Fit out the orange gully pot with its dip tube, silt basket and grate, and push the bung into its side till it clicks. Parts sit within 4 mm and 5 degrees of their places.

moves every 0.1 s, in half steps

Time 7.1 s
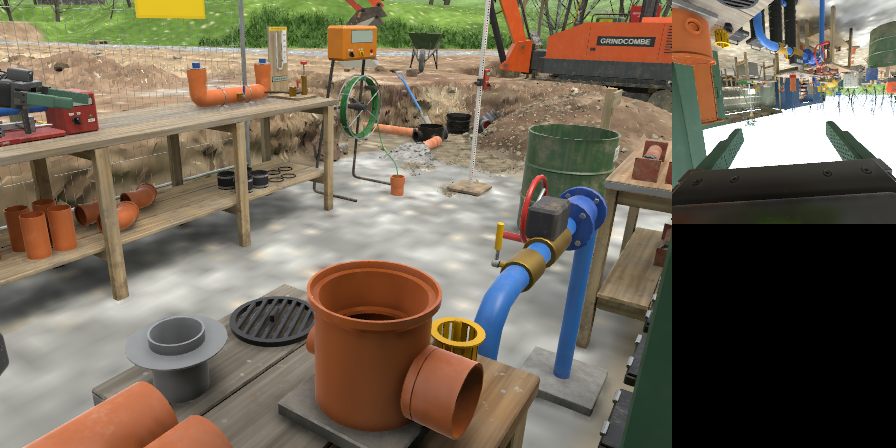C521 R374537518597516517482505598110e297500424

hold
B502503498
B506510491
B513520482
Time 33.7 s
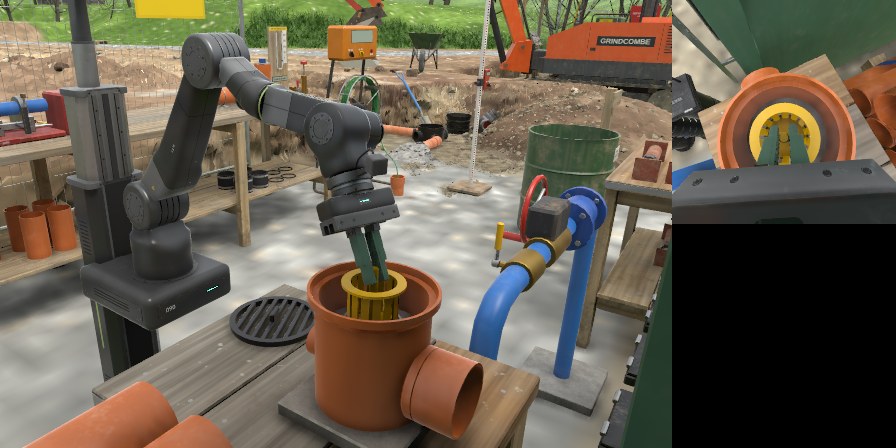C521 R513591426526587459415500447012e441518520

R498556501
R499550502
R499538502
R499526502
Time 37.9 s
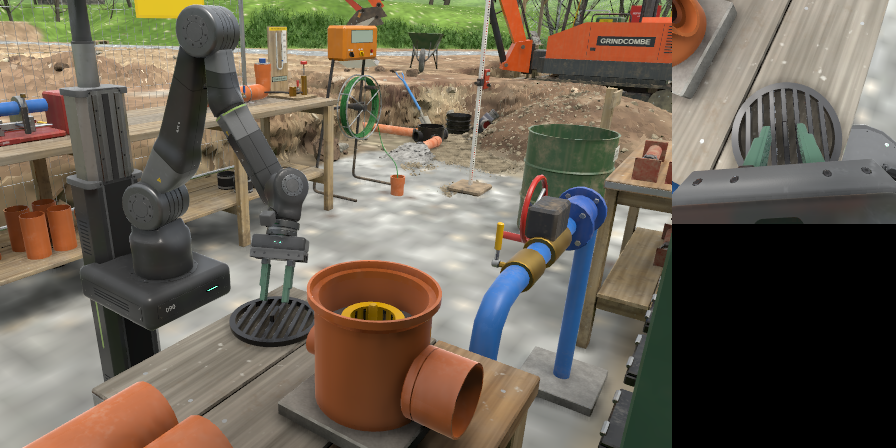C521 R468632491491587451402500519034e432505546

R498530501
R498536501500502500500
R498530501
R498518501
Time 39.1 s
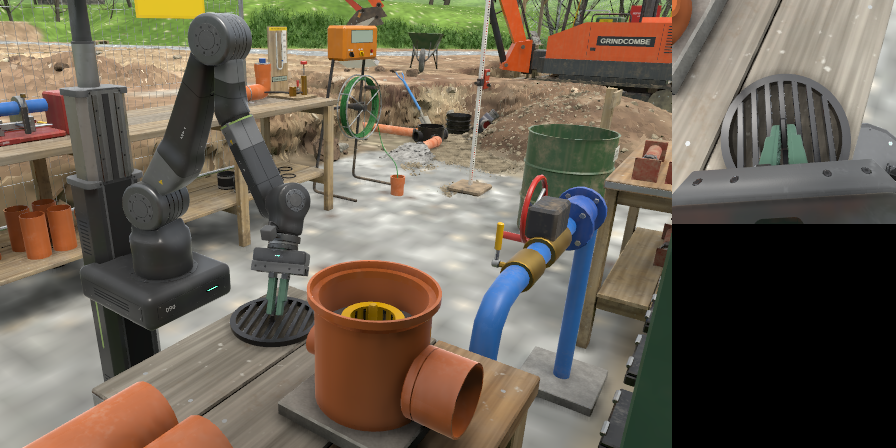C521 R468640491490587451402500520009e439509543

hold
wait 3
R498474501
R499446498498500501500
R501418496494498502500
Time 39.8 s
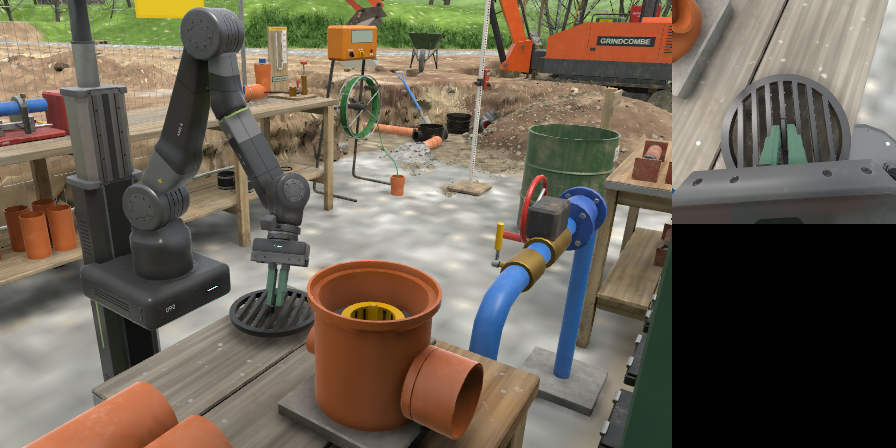C521 R468633491489586451402500520008e434506546

R502400493492498502500
R504390493492498502500
R506390490494498502500
R507392488
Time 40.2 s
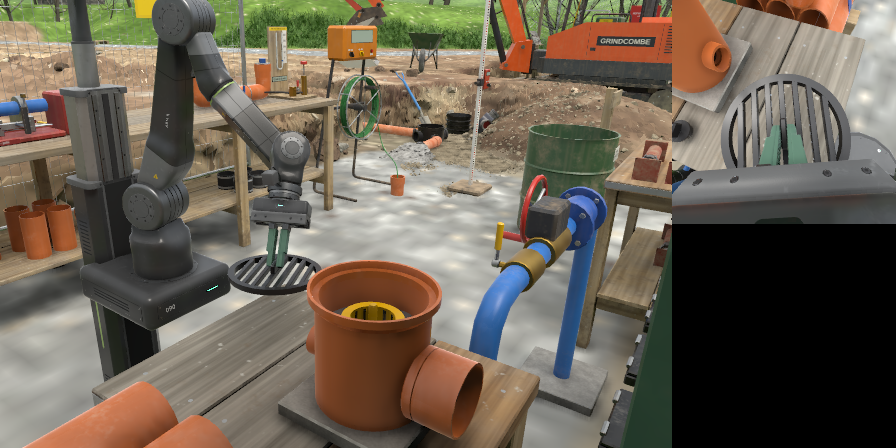C521 R469609489489584447402499519008e419500553

R509394487
R513398480501500502500
R519404470504500501500
R529418456506502500500
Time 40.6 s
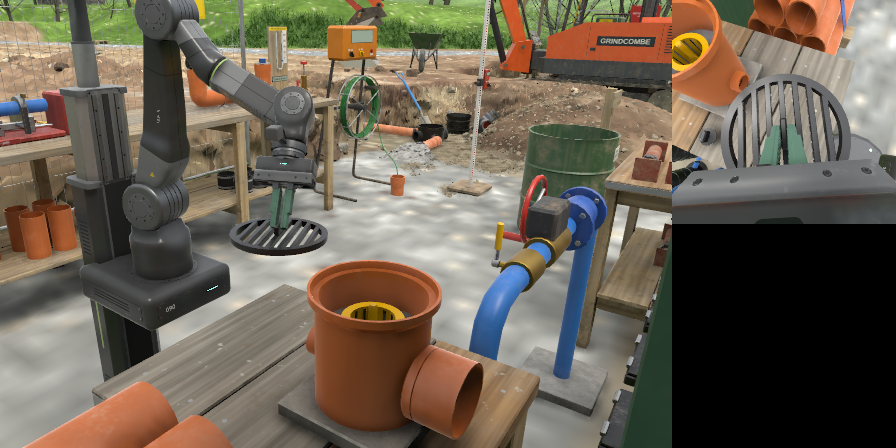C521 R473588483489585449402499519008e409497556

R537432446507502502500
R545452438505502503500
R549468430504500501500
R548484428502500501500
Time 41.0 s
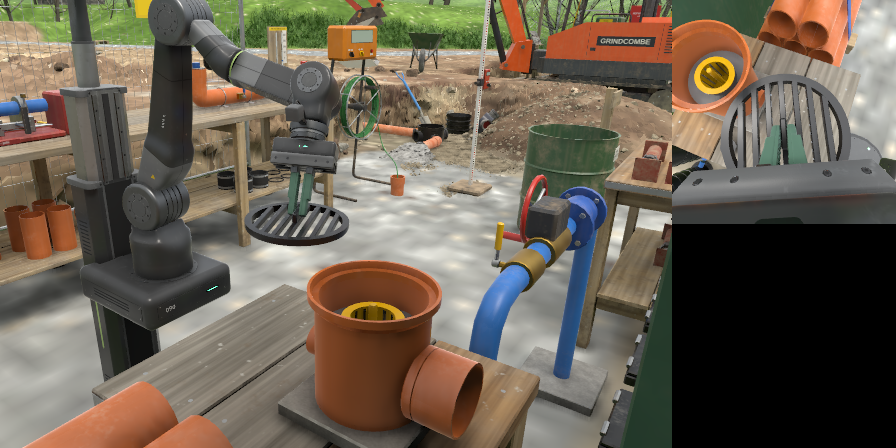C521 R483579469487588453402496519008e418500549

R548496428502500501500
R549504430500498500500
R548506428
R547508431499498498500
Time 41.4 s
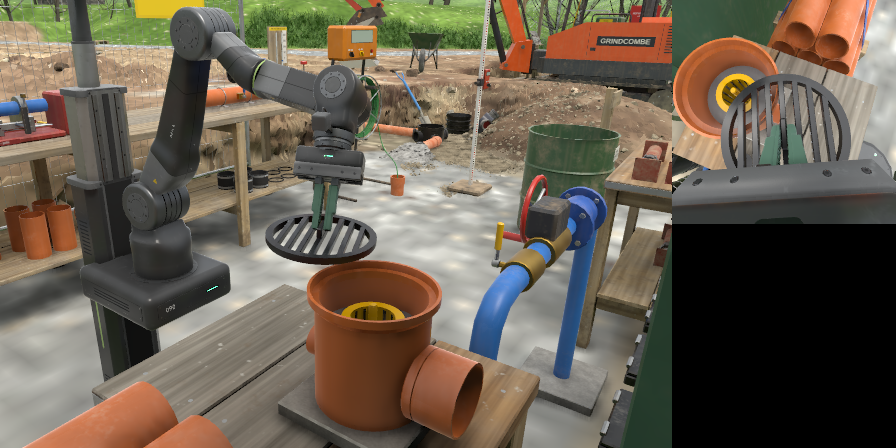C521 R493580454487588454402495519008e431506539

R547508431499496498500
R547508431498496499500
R547506431497496497500
R547506431497496497500
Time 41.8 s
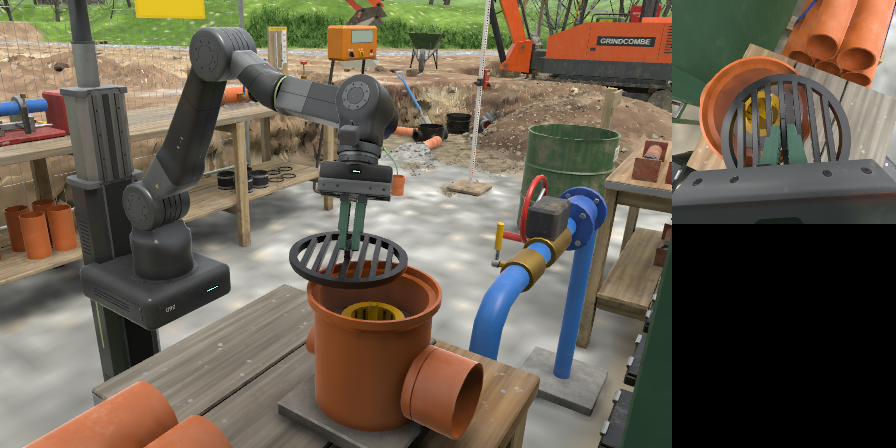C521 R504582438490588453401497516008e442515529

R546506433496496495500
R539506445496496495500
R528504459497496497500
R513500480498498499500
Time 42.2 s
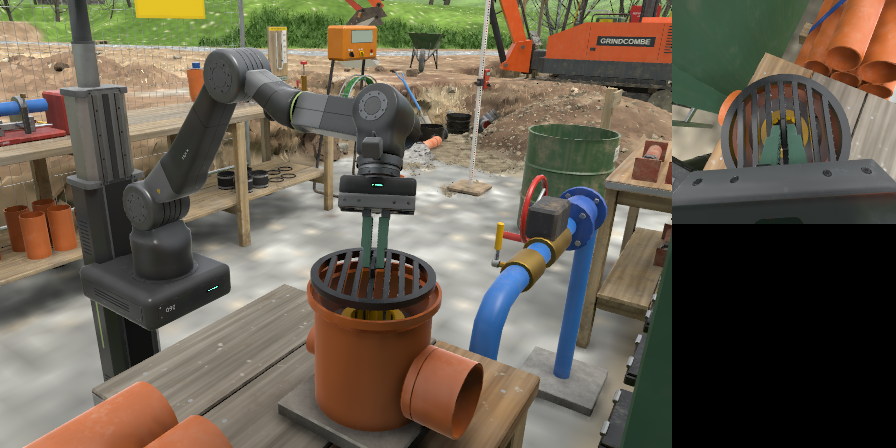C521 R512584427493587452401499513008e450524520

R503498495
hold
hold
R499500504
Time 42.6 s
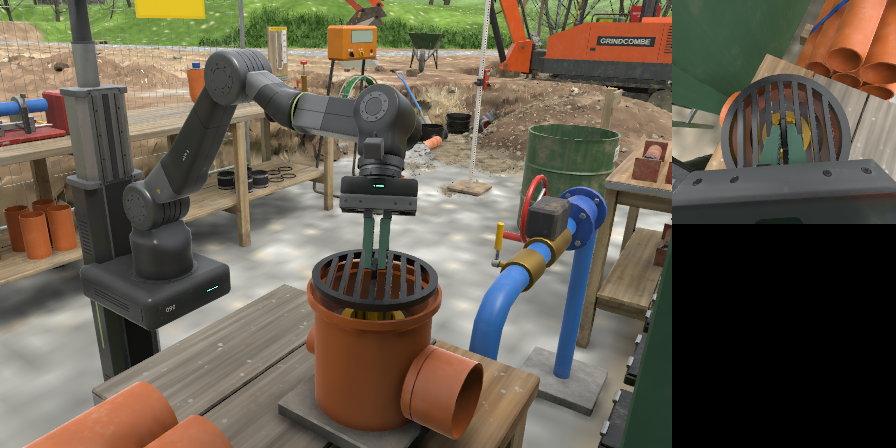C521 R512584427493587451401500513008e451525520

R499506504
R499510504
R499514502
R499516502
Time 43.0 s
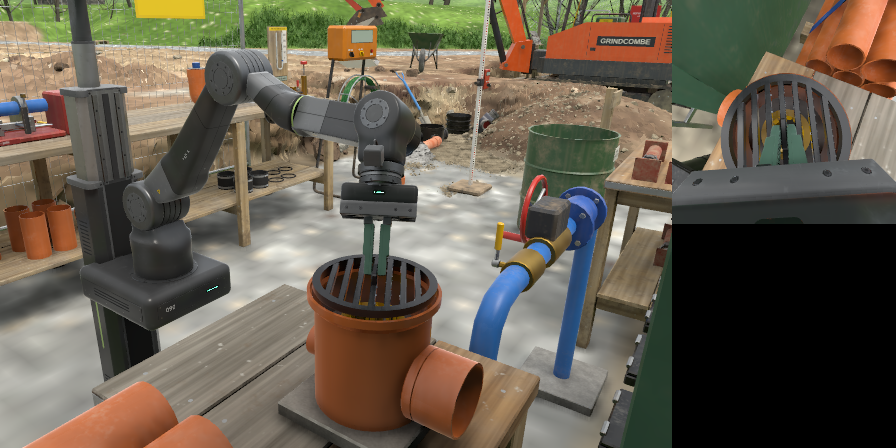C521 R512587427493587451401500513008e451525520

R499516502
R499514502
R498510501500500500528
R498504501
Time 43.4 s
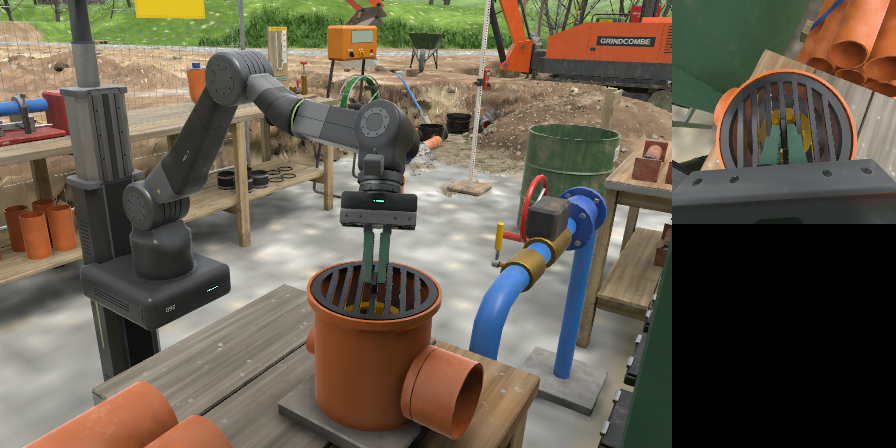C521 R512590427493587451401500513008e451526520

hold
R498500501500500500500
hold
R499498502
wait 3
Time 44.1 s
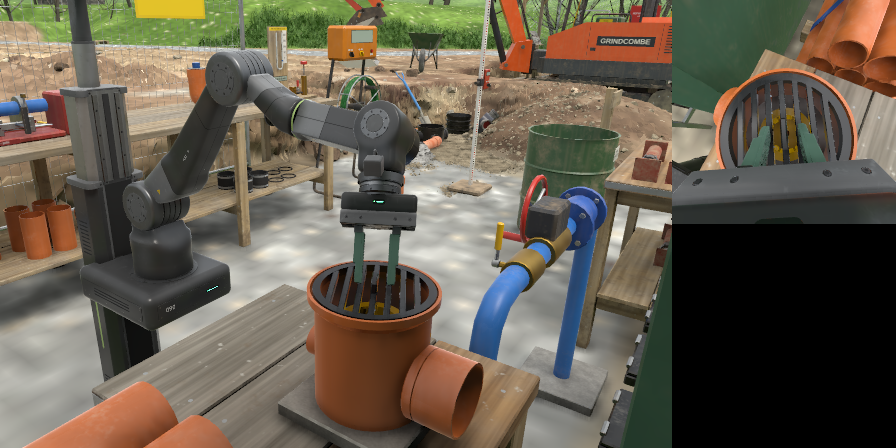C521 R512590427493587451401500513036e451526520

R498476501
R499454504
R505448526500504500500
R516462550502506499500
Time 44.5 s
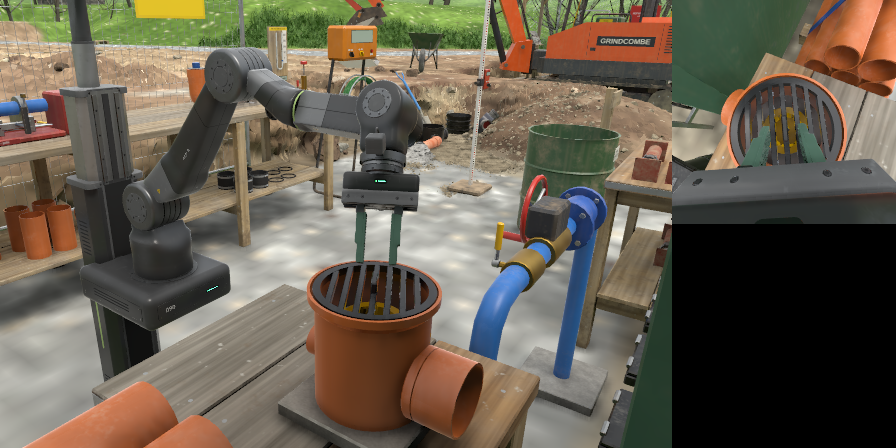C521 R513582431492587451401500515036e451524521

R524492572502508499500
R530520585502510501500
R532534591501512502500
R531538589500512500500
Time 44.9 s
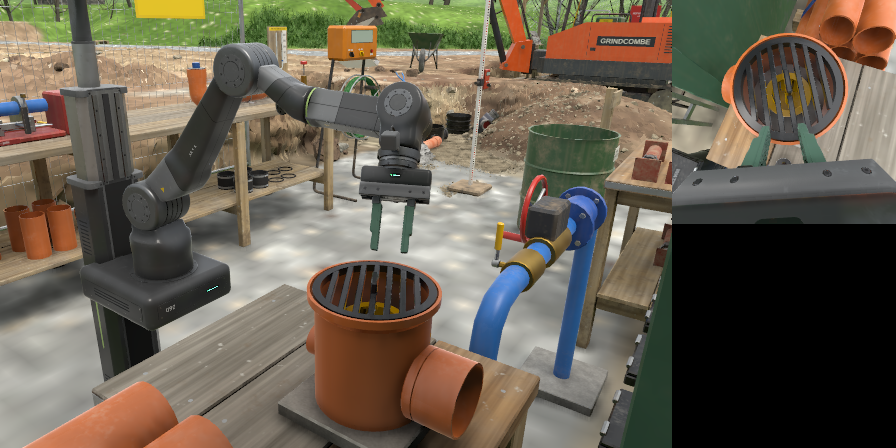C521 R520586449488587453403499523036e453523529

R528544586500512500500
R527554580500512500500
R524568570498512501500
R518578557498512501500
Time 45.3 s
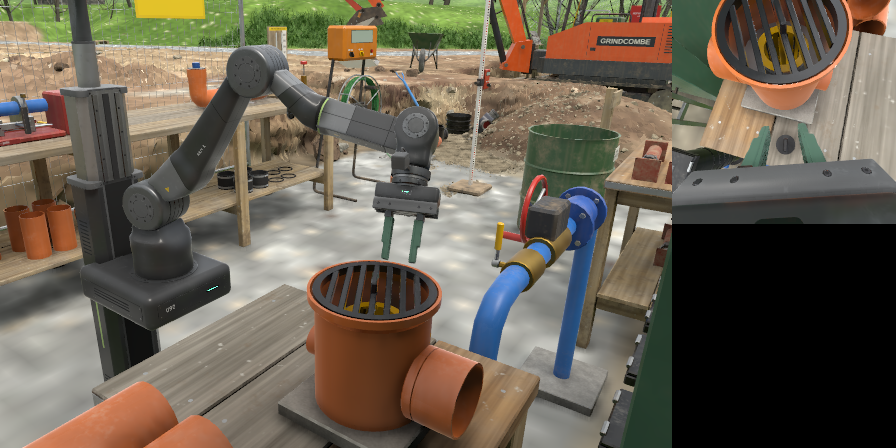C521 R526599465483587453405499531036e458524536

R511588538500512500500
R504594520499512498500
R498596507499510498500
R497588503499508498500
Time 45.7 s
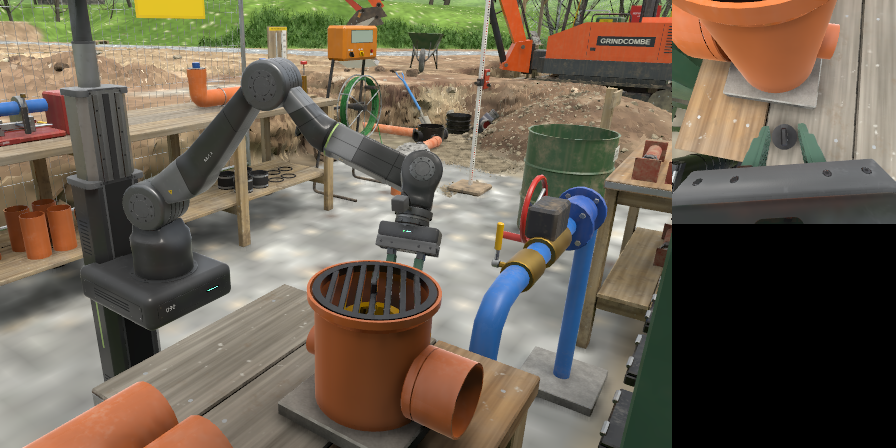C521 R527620469480586454408500539036e465530537

R498570501500508500500
R498548501500506500500
R498522501
R496506501
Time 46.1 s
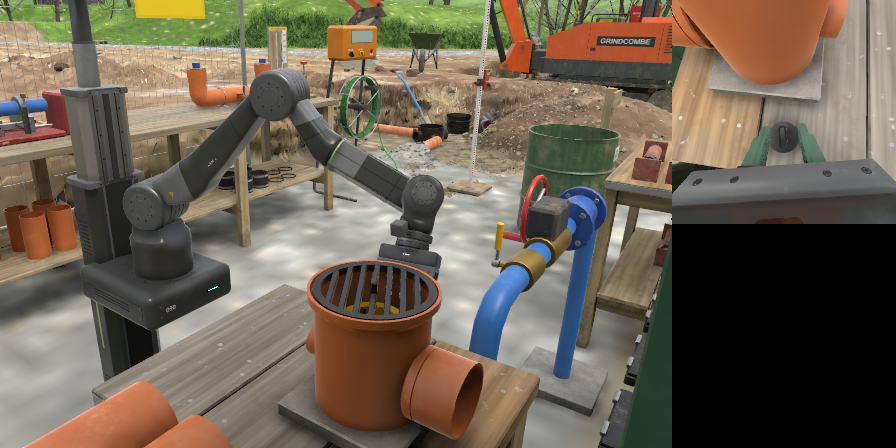C521 R527629469478586454409500542036e469535535

R498498501
hold
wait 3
R498498499
hold
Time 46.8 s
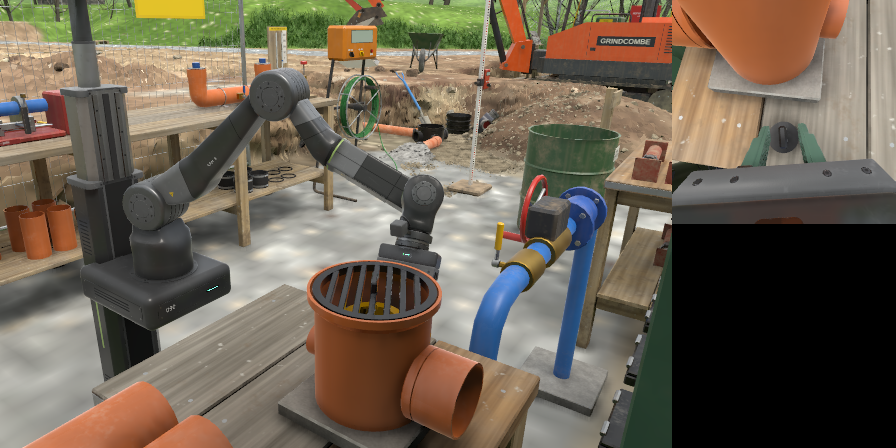C521 R527629469479586454409500542036e469535535

hold
hold
R503516503500502500500
R507532504
R507540502500502500500
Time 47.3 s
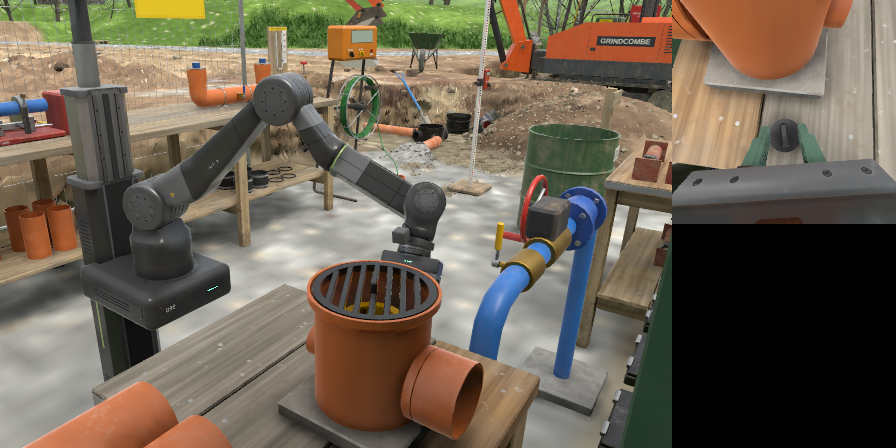C521 R528634469478586455410500543036e471537535

R501534502
R498518501
hold
R498498501
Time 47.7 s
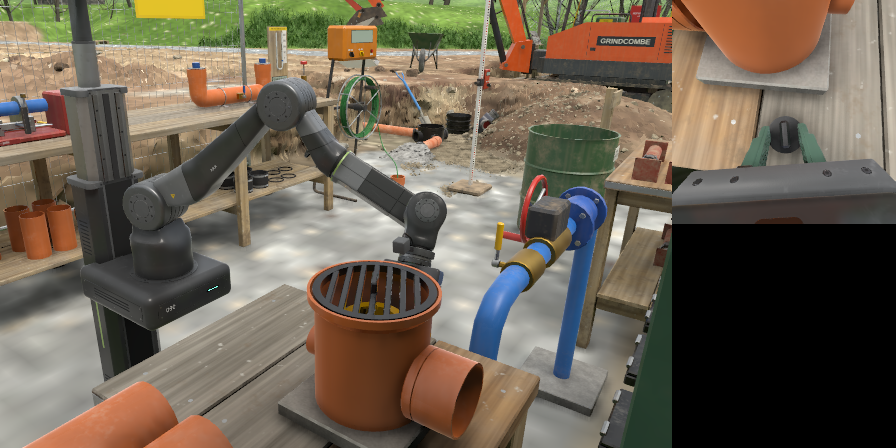C521 R528637469478586455410500544036e473540534

R498498501501500498464
hold
R496498499500500500500
hold
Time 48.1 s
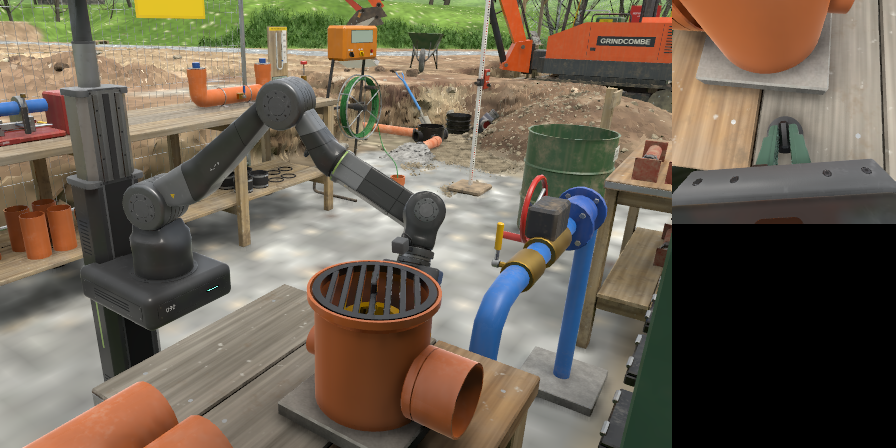C521 R528637469478587455410500544011e472540534

R498500501
hold
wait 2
R492478500501502496500
R485458498501504489500
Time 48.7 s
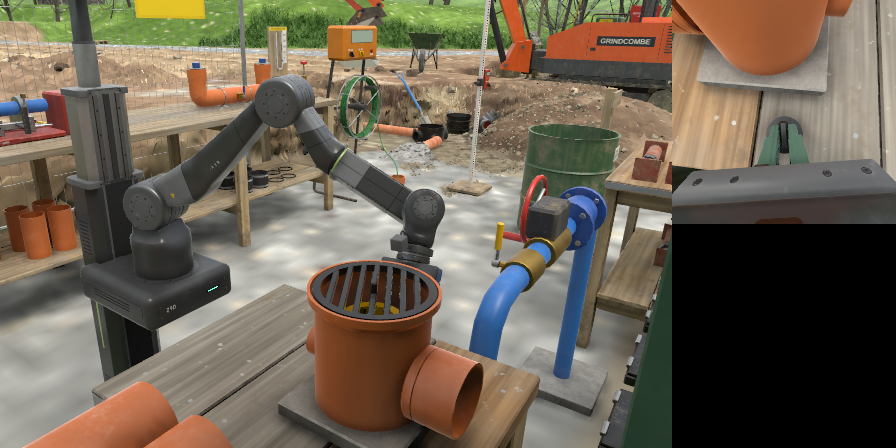C521 R528635469480587456410502544011e471538534

R470458496503508481500
R459474495504514472500
R454484492507518467500
R454488492507518467500
